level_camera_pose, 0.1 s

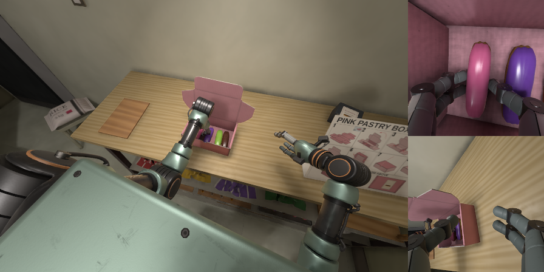R 307 516 329, -25 59 77, 61 71 -35, 49, tips 0 -34 146, 12 32 146, -12 32 146. L -29 672 485, -12 98 19, 94 17 -30, 29, tips 0 26 145, 12 -20 147, -12 -21 146. Base. Camera 696, 0 83 56, 100 0 0
R577629332475559577561571465049t500500500i500500500m500500500 L493668371488598519594517470029t500500500i500500500m500500500 B500500500

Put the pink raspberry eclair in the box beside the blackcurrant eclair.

R577629332475559577561571465050 L493668371488597519594517469033t500503500i500497500m500497500
